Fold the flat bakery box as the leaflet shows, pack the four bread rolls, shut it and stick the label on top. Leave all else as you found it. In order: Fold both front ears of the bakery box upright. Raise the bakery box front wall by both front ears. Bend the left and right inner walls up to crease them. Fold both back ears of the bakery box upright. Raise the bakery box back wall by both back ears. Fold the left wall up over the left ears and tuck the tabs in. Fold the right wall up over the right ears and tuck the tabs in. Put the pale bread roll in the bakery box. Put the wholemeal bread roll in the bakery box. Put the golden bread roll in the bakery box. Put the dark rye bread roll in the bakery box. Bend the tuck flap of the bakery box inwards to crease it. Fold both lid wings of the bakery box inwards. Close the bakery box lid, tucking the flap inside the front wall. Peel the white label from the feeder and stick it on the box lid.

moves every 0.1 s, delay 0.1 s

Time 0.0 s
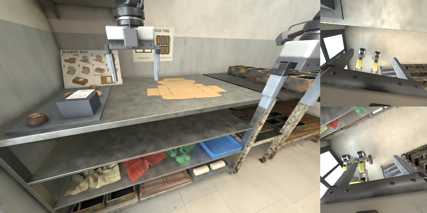C528 R576526308500600500599500515110e615489250 L484517333500600500599500515110e447479273 E492528

hold
B500500496
B500500486
B500500473
L501500500 B500500460
R501500499 B500500449
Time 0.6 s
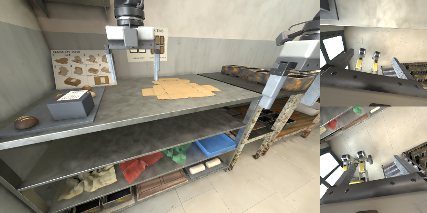C528 R576526308500600500599500515110e614489251 L484517333500600500599500515110e446479272 E492528

L501500500 B500500439
L501500500 B500500432
L501500500 B500500428
B500500426
B500500426
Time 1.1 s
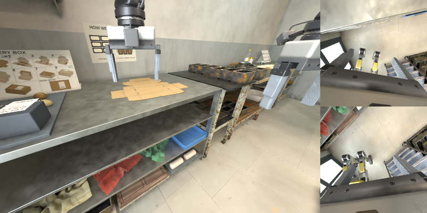C528 R577526308500600500599500515110e614489253 L484517333500600500599500515110e445479272 E492528

R501500500 B500500430
B500500436
B500500444
R499500500 B500500454
B500500466
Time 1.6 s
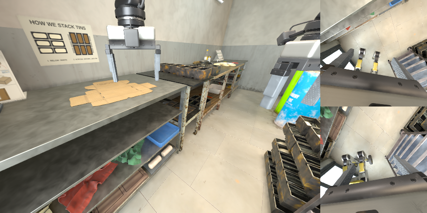C528 R577526308500600500599500515110e614489251 L484517333500600500599500515110e446479272 E491528

L499500500 B500500479
R499500501
L498500500 B507500500
B518500501
B530500500
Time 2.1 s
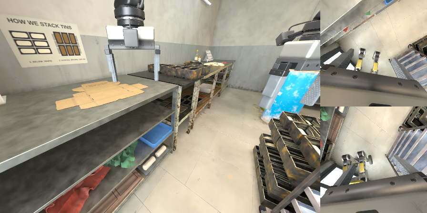C528 R577525308500600500599500515110e615489249 L484516333500600500599500515110e447479273 E491527

B540500500
B549500499
B556500499
B562500499
B565500500
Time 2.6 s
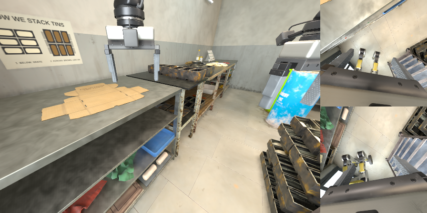C528 R577526308500600500599500515110e615489250 L484517333500600500599500515110e446479273 E492527

B565500500
B563500499
B559500499
B554500500
B547500500
